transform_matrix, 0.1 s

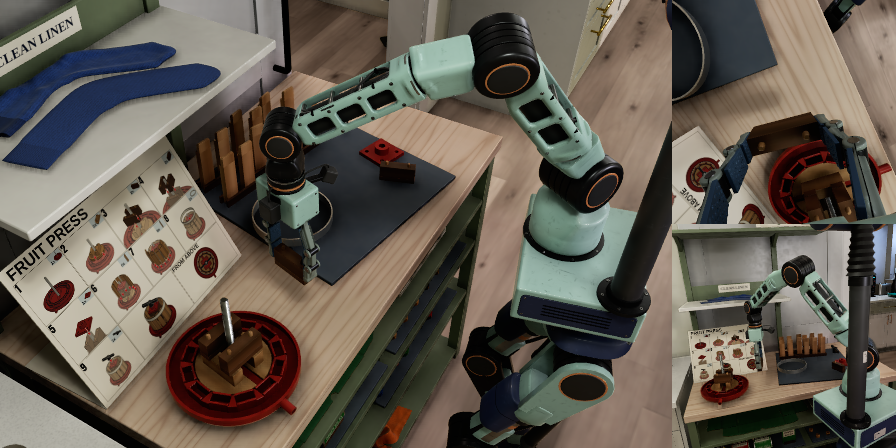R 501 208 138, -1 -1 -100, -88 48 0, 79. Base. Camera 155 1094 1108, 21 -70 -68, -96 -28 0
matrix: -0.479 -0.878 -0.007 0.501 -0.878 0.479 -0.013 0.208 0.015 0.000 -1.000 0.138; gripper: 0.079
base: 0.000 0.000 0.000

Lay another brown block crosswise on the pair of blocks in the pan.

matrix: -0.452 -0.892 -0.001 0.514 -0.892 0.452 -0.003 0.258 0.003 0.000 -1.000 0.147; gripper: 0.070
